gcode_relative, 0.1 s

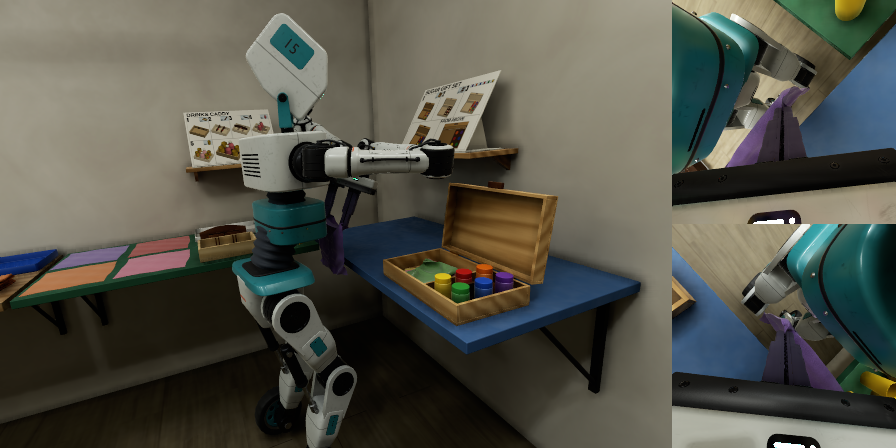R 206 -93 960, -37 12 -92, -52 80 31, 2. L 232 82 960, -38 -1 -93, 73 61 -30, 2. Base. Camera -398 -1081 1234, 49 84 -23, 85 -51 -8

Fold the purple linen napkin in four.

T1 G91 G1 X3.1 Y-0.5 Z-2.0 A-0.1 B-0.4 C0.0 S0.0
T2 G91 G1 X3.1 Y-0.5 Z-1.5 A0.1 B-0.2 C0.0 S0.0
